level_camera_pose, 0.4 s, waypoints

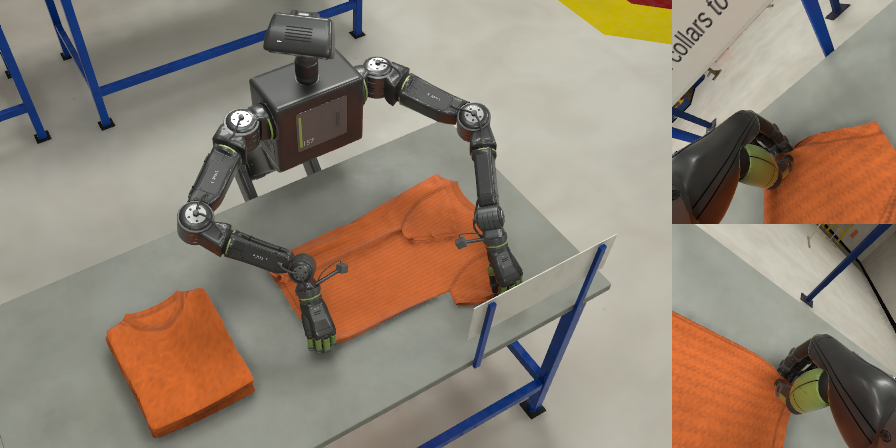R -48 1706 1028, 1 100 0, 38 -1 -93, 0, tips 17 44 120, 21 58 124, 4 59 124, -13 59 122, -28 60 109. L 422 1708 1183, -1 100 0, -46 -1 89, 0, tips 17 -44 120, 21 -59 124, 4 -58 124, -13 -57 122, -28 -59 109. Base. Camera 1721, -1 77 64, 100 1 0
R488927507501600500538499407000t500500500i500500500m500500500r500500500l500500500 L605927546499600500454499589000t500500500i500500500m500500500r500500500l500500500 B500500500

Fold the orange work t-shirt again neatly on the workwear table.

Rt500510496i499491497m500496499r500496500l500496500 Lt501490496i499509497m501504499r500503500l500501500
